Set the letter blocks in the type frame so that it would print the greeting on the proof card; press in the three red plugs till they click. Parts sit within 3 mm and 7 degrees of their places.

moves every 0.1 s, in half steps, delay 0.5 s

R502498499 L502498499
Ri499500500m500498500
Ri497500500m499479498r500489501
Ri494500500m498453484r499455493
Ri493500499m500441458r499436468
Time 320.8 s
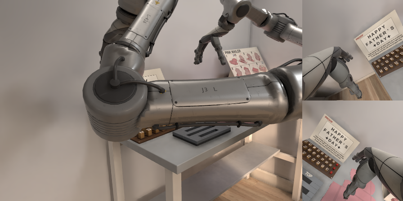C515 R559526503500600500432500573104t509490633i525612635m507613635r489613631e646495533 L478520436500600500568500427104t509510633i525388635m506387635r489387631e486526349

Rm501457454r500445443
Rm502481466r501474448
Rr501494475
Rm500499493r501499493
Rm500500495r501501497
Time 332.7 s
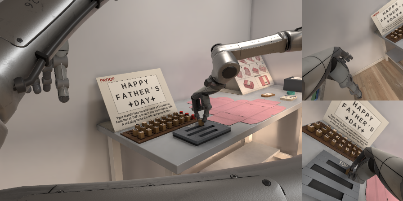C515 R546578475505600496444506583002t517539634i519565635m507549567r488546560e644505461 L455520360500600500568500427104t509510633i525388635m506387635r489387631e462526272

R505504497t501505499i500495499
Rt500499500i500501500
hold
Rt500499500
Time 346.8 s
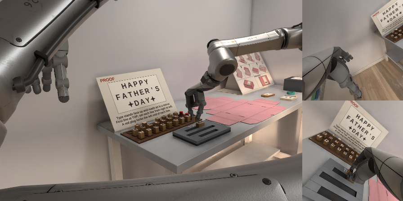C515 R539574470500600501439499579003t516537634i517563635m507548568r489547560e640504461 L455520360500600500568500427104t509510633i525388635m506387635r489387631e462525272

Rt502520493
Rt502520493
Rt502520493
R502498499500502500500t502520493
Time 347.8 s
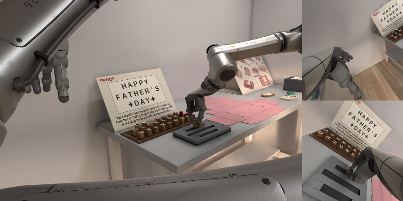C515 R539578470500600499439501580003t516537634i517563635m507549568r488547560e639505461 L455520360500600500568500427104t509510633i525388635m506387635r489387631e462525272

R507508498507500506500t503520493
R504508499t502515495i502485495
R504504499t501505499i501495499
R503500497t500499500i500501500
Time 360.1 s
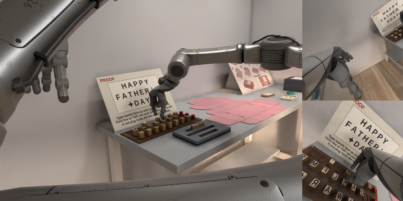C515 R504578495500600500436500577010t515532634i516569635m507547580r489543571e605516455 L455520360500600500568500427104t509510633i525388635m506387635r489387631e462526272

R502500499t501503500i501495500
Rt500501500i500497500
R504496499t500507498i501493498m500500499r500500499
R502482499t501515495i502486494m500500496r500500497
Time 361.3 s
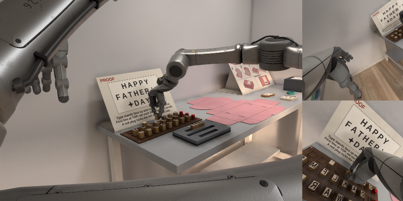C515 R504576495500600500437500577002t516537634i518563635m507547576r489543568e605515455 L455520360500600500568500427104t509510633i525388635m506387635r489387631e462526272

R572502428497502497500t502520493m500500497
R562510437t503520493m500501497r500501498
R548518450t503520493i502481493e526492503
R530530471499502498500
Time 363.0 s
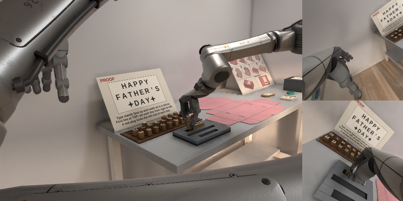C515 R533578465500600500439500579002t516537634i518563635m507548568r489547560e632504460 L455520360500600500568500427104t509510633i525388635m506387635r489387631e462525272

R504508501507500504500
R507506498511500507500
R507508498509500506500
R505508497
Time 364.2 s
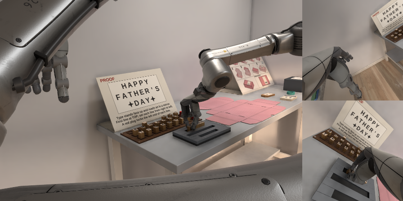C515 R534581466500600501443499582004t516536634i518564636m507548568r489547560e631505460 L455520360500600500568500427104t509510633i525388635m506387635r489387631e462525272

R502480499t499495500m500499504r500497507
R498464501t500501500i499500500m500499508r500497508
R480462505500498500500m500499505r500499506
R460472510i500497500m500501504r500499504
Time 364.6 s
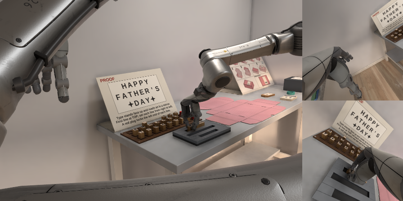C515 R534581465500600501443499582006t516535634i518566635m507548568r489547560e631505460 L455520360500600500568500427104t509510633i525388635m506387635r489387631e462525272

R440484517500496500500i500498500m500500502r500500503
R427492520500494500500m500500502
R422496521500494500500m500500502
R422498521499496502500m500500502
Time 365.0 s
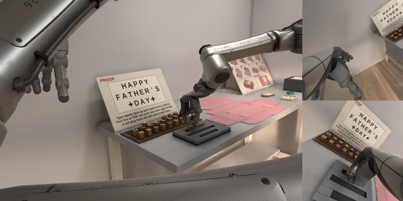C515 R533576466500600502443499582013t515530634i516572635m507547574r489544567e632504460 L455520360500600500568500427104t509510633i525388635m506387635r489387631e462525272

R422502521499496502500m500500502
R425508520499496502500
R433514518501496502500
R447514515501496502500
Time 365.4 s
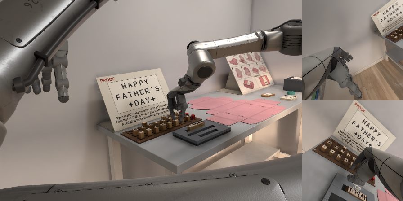C515 R520574469501600501440500580010t516532634i516570636m507547577r489544571e622504458 L455520360500600500568500427104t509510633i525388635m506387635r489387631e462525272

R466510510
R484506506501498502500
hold
hold
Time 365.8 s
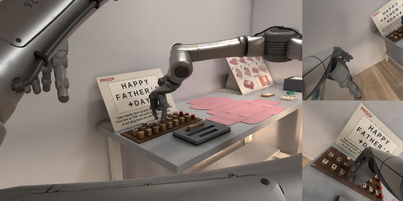C515 R505574473501600499438501578010t516532634i516569636m507547579r489544571e607509455 L455520360500600500568500427104t509510633i525388635m506387635r489387631e462525272

R502498499
hold
hold
hold
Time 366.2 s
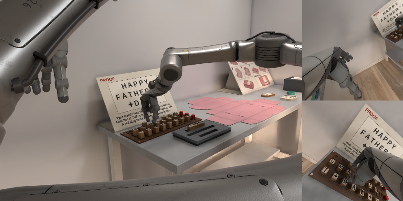C515 R496577476501600499436501577010t516532634i516569636m507547580r489544571e599513452 L455520360500600500568500427104t509510633i525388635m506387635r489387631e462525272

R501504502500502500500
R498512506
R499518504
R502518501i500498500
R502514499t501504500i501495500
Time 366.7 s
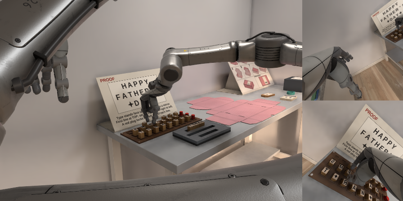C515 R496577476500600500436500577010t516532634i516569636m507547580r489544571e599513452 L455520360500600500568500427104t509510633i525388635m506387635r489387631e462525272

R502508499i501494500
Ri500494500
Rt500501501i500498500
Rt500506498i501492497r500500499
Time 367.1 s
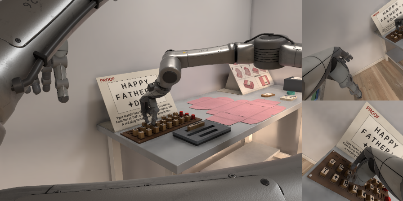C515 R495580477501600500437501577010t516532634i516569636m507547580r489544571e598515451 L455520360500600500568500427104t509510633i525388635m506387635r489387631e462525272

R502496501t501515495i502485494m500500497r500500497
R502482501t502521492i504480492
R504466499t502521492m500500496r500500497
R513454497t502521493m500500497r500500497
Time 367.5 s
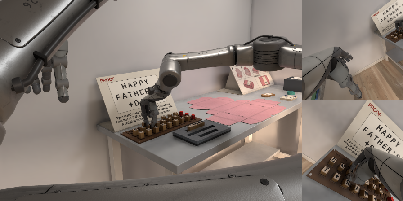C515 R495582477501600500437501577005t516535634i517565636m507547580r489544571e598516451 L455520360500600500568500427104t509510633i525388635m506387635r489387631e462525272

R525452498499502502500t502520493i502480492m500500497r500500497
R555460496t502519493m500500497r500500497
R584476493500502500500t502519493m500500497r500501497
R599488493t502519493m500500497r500501497
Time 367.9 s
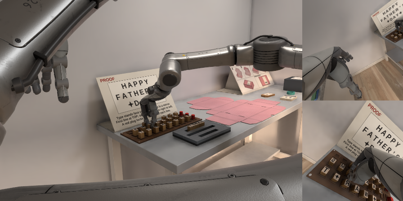C515 R495581477501600500437501577003t516536634i517562635m507548577r489544569e598515451 L455520360500600500568500427104t509510633i525388635m506387635r489387631e462525272

R601494493t502519493m500500497r500501497
R599498493
R599500493499502498500t503519493m500501497r500501498
R599500493
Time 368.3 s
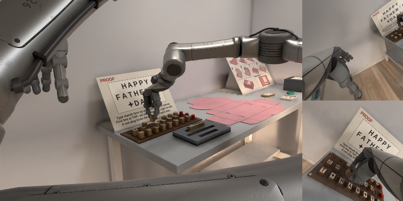C515 R500572476499600500437500578002t516537634i521563636m507548574r489544565e604509454 L454520360500600500568500427104t509510633i525388635m506387635r489387631e462525272

R600500491
R601502491e587486500
R597504492
R584508493498502499500
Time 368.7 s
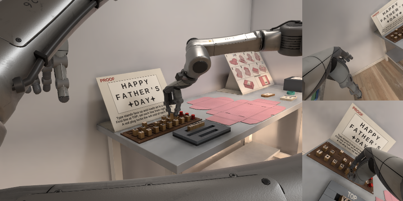C515 R521570475499600501438499578002t516537633i521563636m507548570r489545562e624505459 L455520360500600500568500427104t509510633i525388635m506387635r489387631e462525272

R567516495
R540528496t505519493r500501500
R517536496499500498500t505519493
R504526499t505519493
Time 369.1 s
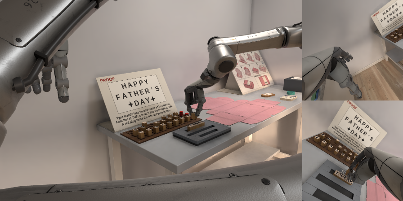C515 R541571473499600501438499579002t516537633i521563636m507549568r489546560e643502460 L455520360500600500568500427104t509510633i525388635m506387635r489387631e462525272

Rt506519493
Rt506519493i499479491
Rt506519493
R502498499t507520493i501480492
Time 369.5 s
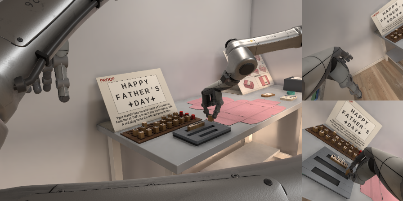C515 R555574472499600500439499579002t516537633i521563636m507549568r489546560e656502459 L455520360500600500568500427104t509510633i525388635m506387635r489387631e462526272

Rt507520493i504481493
Rt507520493
Rt507520493i503480492
Rt506519493i501479491
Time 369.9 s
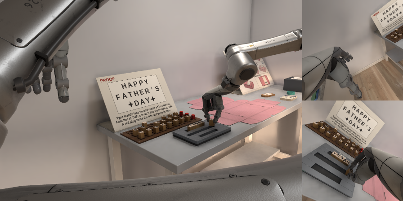C515 R556578472500600500439500579002t516537633i520563636m507549568r489547560e656503459 L455520360500600500568500427104t509510633i525388635m506387635r489387631e462526273

R501502502495500495500t507519493
R499504504492500492500t507519493i504480492
R497506503497500497500t507519493
R500506500505500503500t507519493
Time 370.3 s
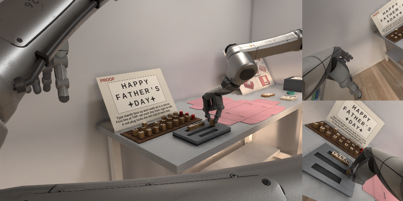C515 R556578472500600500439500579002t516537633i519563636m507549568r489547560e656503459 L455520360500600500568500427104t509510633i525388635m506387635r489387631e462526272

R505508497509500506500t507519493
R507508496509500506500t506519493
R507510498507500506500t506519493
R504510499t505514495i501484494
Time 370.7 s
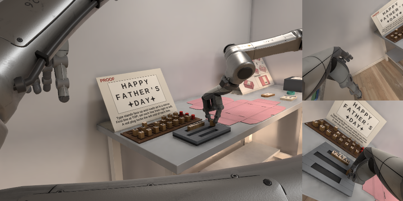C515 R556578472503600497439504579002t516537633i517563635m507549568r489547560e655503460 L455520360500600500568500427104t509510633i525388635m506387635r489387631e462526272

R505504497t502505499i500495499
R505500497t500499500i501500500
R505500497i501501500
hold
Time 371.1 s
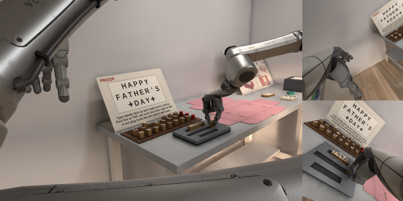C515 R556580472500600501439499579002t516537633i518564636m507549568r489547560e655504460 L455520360500600500568500427104t509510633i525388635m506387635r489387631e462526272

Rt500499500i500500499
Rt500497500i500502500
Rt499494500i499506499m500499503r500499503
R502490499t499493500i499507499m500499506r500499506
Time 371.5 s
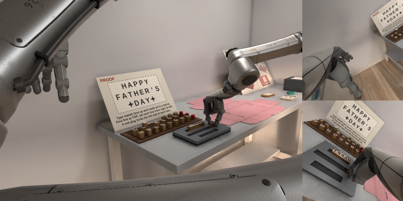C515 R557581472498600503439497579004t516536634i518565636m507549568r489547560e656505460 L455520360500600500568500427104t509510633i525388635m506387635r489387631e462526272

R501472498t499493501i498505500m500500506
R493462504t500500501i499499501m500500507r500499506
R474464512t500503501m500500502r500498505
R452476525498498499500i500496500m499500502r500498504
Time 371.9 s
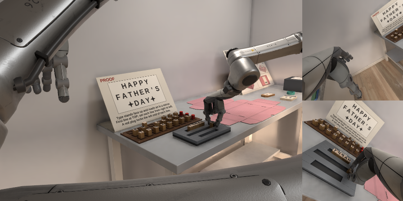C515 R557581472498600503439497579006t516535633i518567636m507549568r489547560e656505460 L455520360500600500568500427104t509510633i525388635m506387635r489387631e462526272

R428488537m499500502
R414496544498498499500r500500501e416510507
R410498545500498500500m500500502
R411498547500498500500m500500502
